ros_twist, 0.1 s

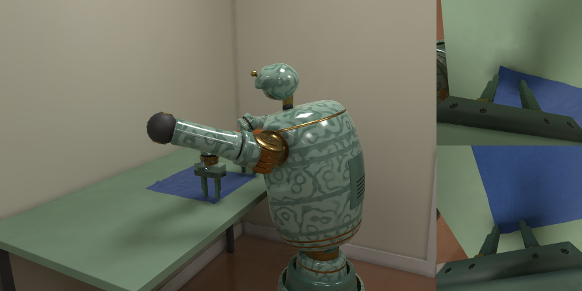R 370 -146 26, 0 -1 -100, 100 1 0, 42. L 365 159 26, 0 0 -100, 100 2 0, 42. Base. Camera -395 1278 548, 53 -82 -24, -85 -53 -5

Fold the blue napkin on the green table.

right_twist: {linear: {x: 0.002, y: -0.002, z: 0.016}, angular: {x: 0.00, y: 0.00, z: 0.00}}
right_gripper: {position: 0.042}
left_twist: {linear: {x: 0.004, y: 0.004, z: 0.015}, angular: {x: 0.00, y: 0.00, z: 0.00}}
left_gripper: {position: 0.042}
cmd_vel: {linear: {x: 0.000, y: 0.000}, angular: {z: 0.00}}
